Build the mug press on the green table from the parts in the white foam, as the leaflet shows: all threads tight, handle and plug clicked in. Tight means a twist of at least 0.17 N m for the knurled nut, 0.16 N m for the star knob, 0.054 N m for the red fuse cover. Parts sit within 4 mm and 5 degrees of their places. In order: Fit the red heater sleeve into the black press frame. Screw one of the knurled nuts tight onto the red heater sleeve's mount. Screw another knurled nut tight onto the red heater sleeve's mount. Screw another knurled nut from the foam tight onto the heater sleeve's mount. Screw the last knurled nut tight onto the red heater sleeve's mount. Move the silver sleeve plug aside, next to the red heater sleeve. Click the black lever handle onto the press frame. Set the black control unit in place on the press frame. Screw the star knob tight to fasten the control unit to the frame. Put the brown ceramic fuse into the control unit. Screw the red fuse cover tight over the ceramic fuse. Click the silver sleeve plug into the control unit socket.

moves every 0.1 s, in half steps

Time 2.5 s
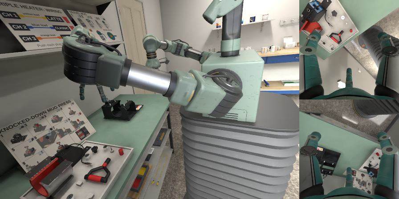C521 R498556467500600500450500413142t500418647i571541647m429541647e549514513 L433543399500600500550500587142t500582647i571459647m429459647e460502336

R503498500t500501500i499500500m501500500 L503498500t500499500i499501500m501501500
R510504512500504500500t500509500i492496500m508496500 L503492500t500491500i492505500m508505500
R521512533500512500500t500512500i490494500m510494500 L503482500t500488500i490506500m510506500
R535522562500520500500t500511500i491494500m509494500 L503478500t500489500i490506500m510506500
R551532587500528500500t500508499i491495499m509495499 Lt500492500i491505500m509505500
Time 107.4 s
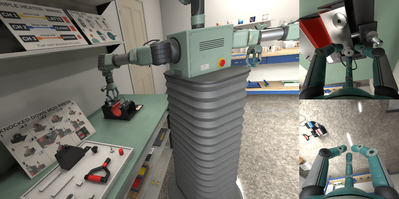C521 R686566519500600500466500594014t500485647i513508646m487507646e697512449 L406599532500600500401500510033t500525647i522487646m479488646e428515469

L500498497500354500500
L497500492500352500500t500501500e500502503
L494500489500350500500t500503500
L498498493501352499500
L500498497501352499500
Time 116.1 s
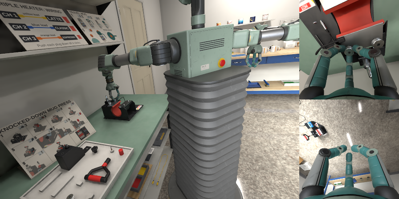C521 R687566519500600500466500594014t500485647i513508646m487507646e697512450 L406599532500600500472500404019t500518647i515491648m484492647e428516469

L500500497500642500500t500479490i478514485m522511486
L500498497500644500500t500478488i475516482m525512484e505490507
L501496499500644500500i475517482m525512484
L501496499500644500500
L501496499500644500500i476518481
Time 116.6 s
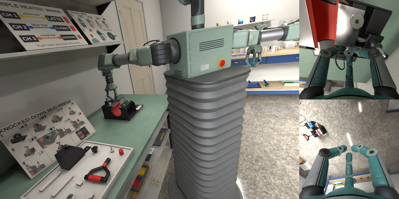C521 R686566519500600500466500594014t500485647i513508646m487507646e697512449 L406599532500600500403500476017t500516647i513490647m484493646e428515470

L501496499500644500500
L500496497501644499500i477518482m526510483
L500496497501644499500
L500496497500644500500
L500496497500644500500
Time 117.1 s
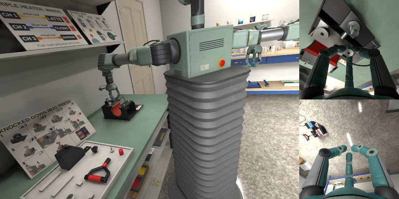C521 R686566519500600500466500594014t500485647i513508646m487507646e697512449 L406599532500600500431500572017t500516646i514490647m485492646e428515470

L500496497500644500500
L500496497500644500500
L500496497501644501500
L498496496503644500500t500480489i476519482m526510484
L498496496501644499500
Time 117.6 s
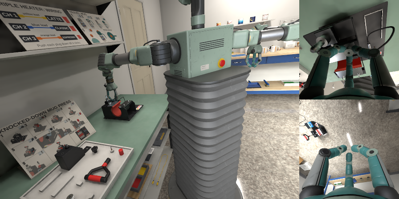C521 R687566519500600500466500594014t500485647i513508646m487507646e697512449 L406599532500600500518500598017t500516646i514490647m485492646e428515470

L497496497500644500500
L499496499500644500500
L499496499500644500500i477521481m528508483
L500496497500644500500
L500496497500646500500i481525482m531503483
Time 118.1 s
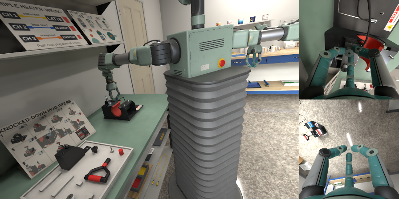C521 R686566519500600500466500594014t500485647i513508646m487507646e697512449 L406599532500600500597500525017t500516647i509486646m482496646e428514470

L498496496500646500500
L500494494500638500500i485528483m532502483
L498494496501600501500t499479489i487531483m531501484
Lt499479489i488533483m527497487
Lt499479489i489535482m525494488
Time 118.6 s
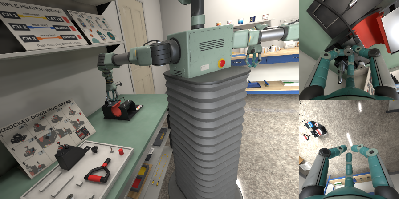C521 R686566519500600500466500594014t500485647i513508646m487507646e697512450 L406599531500600500588500453015t500517647i506484645m488500644e428514470

L502494504500508500500
Lt499477488m524491489
Lt499477487
Lt499478488i489533483
Lt499489495i491517492m509500496
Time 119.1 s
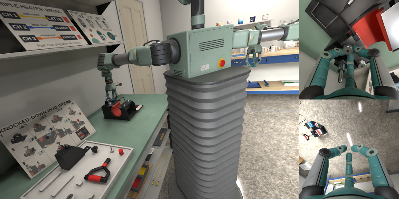C521 R686566519500600500466500594014t500485647i513508646m487507646e697512450 L405599530500600499588500452011t500516646i507485645m491500643e428515470

Lt500501500i499500500m499500500
Lt500502500i501499500m498499500
Lt500502500i503499500m498497500
L507494507t500503499i505499500m499496499
Lt500506499i511498501m494493501
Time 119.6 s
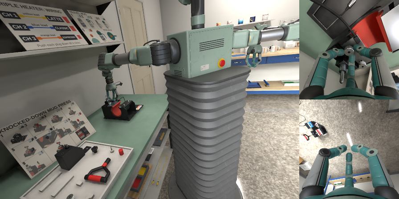C521 R686566519500600500466500594014t500485647i513508646m487507646e697512450 L406599532500600499587500451022t500521647i509482645m483500644e428514470

Lt500506499i512498501m493491501
L503496500t500504500i511504501m492490502
Li507505501m496489502
Lm500494502
L501490496i501502501m502498501
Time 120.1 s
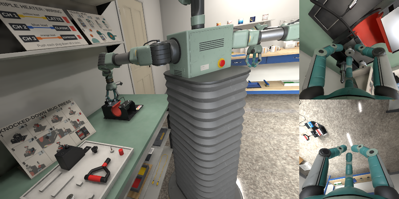C521 R686566519500600500466500594014t500485647i513508646m487507646e697512449 L406598532500600500587500451035t500524646i521486646m477487646e428514470

L501476496
L500462497i500501500
L500454497
L500462497
L500476497
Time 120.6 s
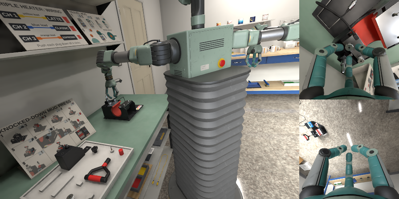C521 R687566519500600500466500594014t500485647i513508646m487507646e697512449 L406592532500600500587500451034t500525646i521487647m478488647e427510469

hold
hold
hold
L501488484500486500500
L503480467500468500500
L503480440500438500500
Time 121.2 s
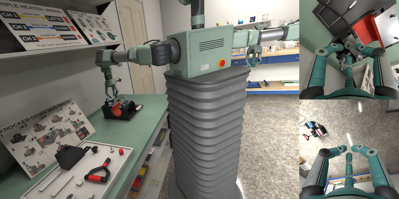C521 R686566519500600500466500594014t500485647i513508646m487507646e697512449 L406590530500600499591500458034t500525646i521487646m478488647e426508467

L503486419501414501500e468472419
L505494405500396500500
L505498402501390499500
L507502403501390499500
L504504409500398500500
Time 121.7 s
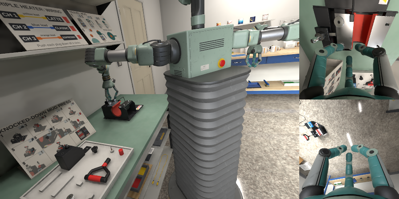C521 R686566519500600500466500594014t500485647i513508646m487507646e697512449 L407589512500600500596500526034t500525646i521487646m478488647e419504447

L504504428500420500500
L504504445500442500500
L504506445500446500500
L504510433499438499500
L503512422499418499500
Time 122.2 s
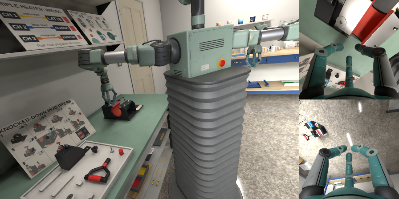C521 R686566519500600500466500594014t500485647i513508646m487507646e697512450 L407591498500600500571500570034t500525646i521487646m478488647e417506433

L504512415501402499500
L504514409500392500500
L505516402500388500500
L507518401500386500500
L507518401500386500500
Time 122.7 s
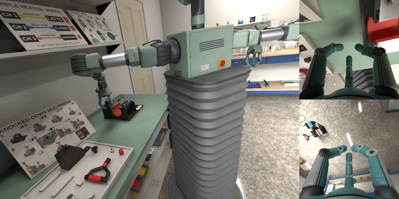C521 R686566519500600500466500594014t500485647i513508646m487507646e697512450 L408594479500600500503500600034t500525646i521487646m478488647e417510414

L505516399500386500500
L505516399500386500500
L506516398500386500500
L506516398500386500500
L506516398500386500500e538518410
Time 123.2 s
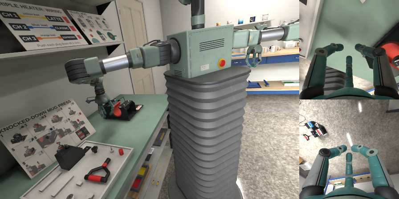C521 R686566519500600500466500594014t500485647i513508646m487507646e697512450 L409598458500600500428500569034t500525646i521487646m478488647e422514394

L505516399500386500500e544522407
L505518399501386499500e547528413
L507518401501388499500e553528413
L508518399500388500500e556528418
L508516399500388500500e561528418
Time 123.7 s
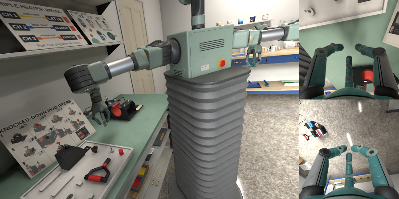C521 R686566519500600500466500594014t500485647i513508646m487507646e697512450 L410602437500600500400500494034t500525646i521487646m478488647e432519375

L506516398499386499500e566532422
L506518398499386499500e569536427
L505518399500386500500e572538433
L505518399500388500500e575536436
L505518399500388500500e577540443
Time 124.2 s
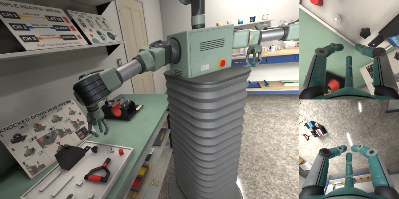C521 R686566519500600500466500594014t500485647i513508646m487507646e697512450 L411606416500600500437500422034t500525646i521487646m478488647e447527359

L505518399500388500500e575540450
L507518401500386500500e579544455
L505518402500388500500e576542461
L506514413500400500500e565534470
L505512426500418500500e546510477
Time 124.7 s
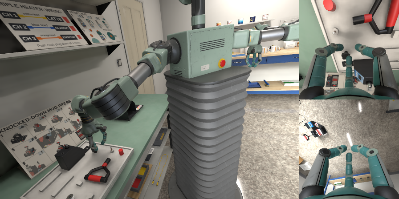C521 R686566519500600500466500594014t500485647i513508646m487507646e697512450 L412610395500600501514501401034t500525646i521487646m478488647e463535349

L504508455500448500500
hold
L500500494
hold
hold
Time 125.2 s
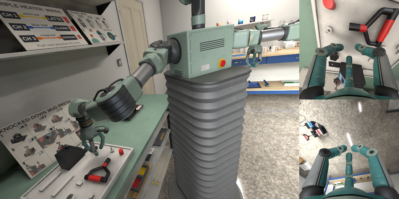C521 R686566519500600500466500594014t500485647i513508646m487507646e697512450 L412611389500600501536501407034t500525646i521487646m478488647e466535347

hold
hold
hold
L499498501
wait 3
B500501501
B497505510
B491513527
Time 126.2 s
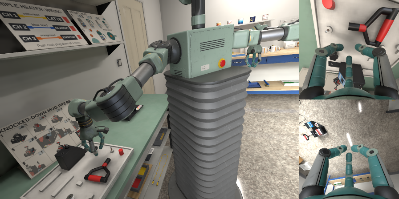C521 R685566520500600500465500594014t500485647i513508646m487507646e697512451 L412611387500600500537500407034t500525646i521487646m478488647e466535346

B485521545
B482527556
B480529559
B481527556
B485522546
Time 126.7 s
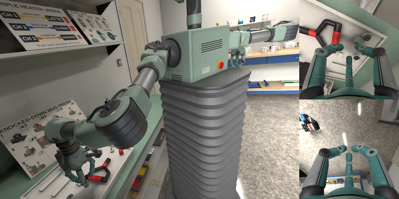C521 R658565527500600500448500585014t500485647i513508646m487507646e684512462 L416612344500600501554501416034t500525646i521487646m478488647e478535315

B491514530
hold
L505492513497500500500
hold
hold
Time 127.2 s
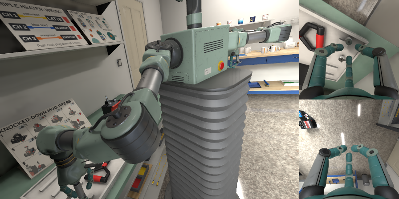C521 R652566530500600500443500582014t500485647i513508646m487507646e680512466 L420611334500600500558500419034t500525646i521487646m478488647e482535307

hold
hold
hold
hold
L500496503
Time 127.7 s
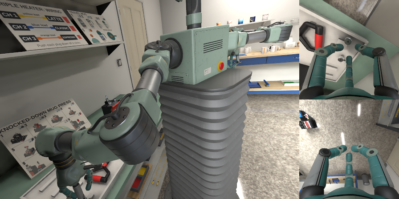C521 R651566528500600500443500582014t500485647i513508646m487507646e680512465 L419612333500600500558500419034t500525646i521487646m478488647e482535307

hold
hold
hold
hold
L504516501
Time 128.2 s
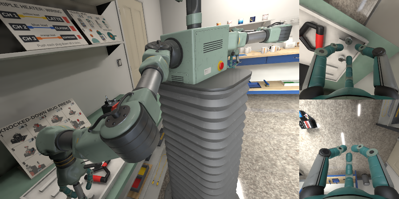C521 R652566529500600500443500582014t500485647i513508646m487507646e680512465 L420611334500600500558500419034t500525646i521487646m478488647e482535307

L507534504e500510503
L510548507e497508503
L509550505
L504548504
L501542501
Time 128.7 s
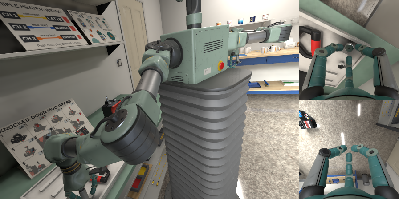C521 R652566529500600500443500582014t500485647i513508646m487507646e680512465 L421620335500600500558500419034t500525646i521487646m478488647e481538308

L500528500
L500514500
hold
hold
Lt500496500i497502500m503502500
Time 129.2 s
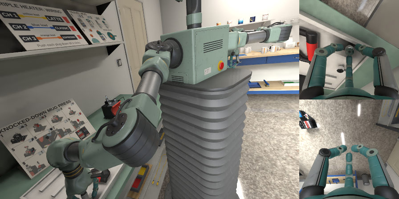C521 R652566529500600500443500582014t500485647i513508646m487507646e680512465 L421624335500600500558500419033t500525646i521487646m479488646e481540309

Lt500488500i490506500m510505500
Li490506500
Lt500498499i497502499m503501499
Lt500495497i492505495m507504496
Lt500490494i486509491m513508492
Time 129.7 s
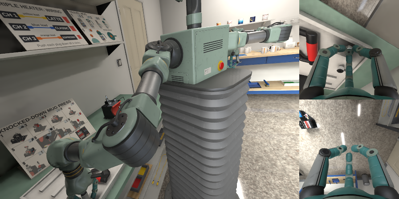C521 R652566529500600500443500582014t500485647i513508646m487507646e680512465 L421624335500600500558500419020t500518646i516491646m485491646e481540309

L500496500t500487494i483510490m516509491
L500474503
L499452513500502500500t500488494
L501444550500512500500
L503450589500524500500
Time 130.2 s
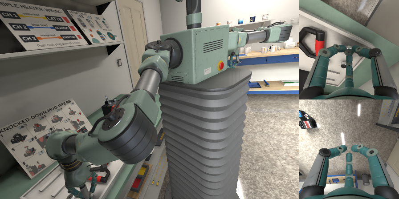C521 R652566529500600500443500582014t500485647i513508646m487507646e680512465 L421617339500600500556500417018t500517646i515491646m486492645e480536308

L504462620500532500500
L505470634500536500500e429492522
L505474637500536500500e418496531
L504474639501536499500e406498541
L504474639501536499500
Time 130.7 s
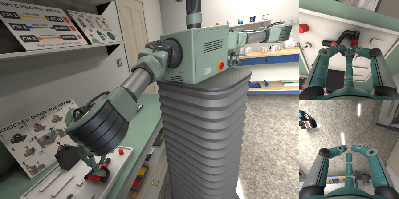C521 R651566529500600500443500582014t500485647i513508646m487507646e680512465 L422611367500600500532500405018t500517646i515491646m486492645e466534312

L505476637501536499500
L505476637500536500500e370454574
L505474637500536500500e356424596
L505474637500536500500e351402616
L506476636501536499500e363404635
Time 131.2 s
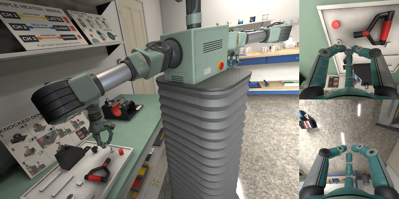C521 R651566529500600500443500582014t500485647i513508646m487507646e680512465 L423606396499600499506499400018t500517646i515491646m486492645e437523330

L508476637501538499500
L509476638501536499500
L509476638501536499500
L508476637501536499500
L508476637503538500500i484511490m515507492
